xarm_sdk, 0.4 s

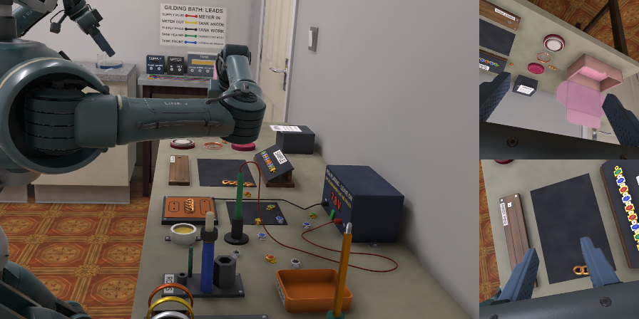R 566 51 171, 24 47 -85, 85 -52 -4, 51. L 390 444 318, 59 -10 -80, 20 98 3, 110. Base. Camera -156 -962 454, 58 76 -30, 80 -59 6
right.set_servo_cartesian([565.8, 51.2, 170.8, -177.2, -31.8, 57.2])
right.set_gripper_position(391)
left.set_servo_cartesian([390.4, 443.9, 318.1, 177.7, 36.6, 166.8])
left.set_gripper_position(850)
base.move(0.0, 0.0, 0.0)

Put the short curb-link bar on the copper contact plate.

right.set_servo_cartesian([566.2, 51.5, 170.3, -177.2, -31.7, 57.2])
left.set_servo_cartesian([390.9, 444.1, 317.7, 177.8, 36.5, 166.8])
base.move(34.7, 59.9, -0.6)
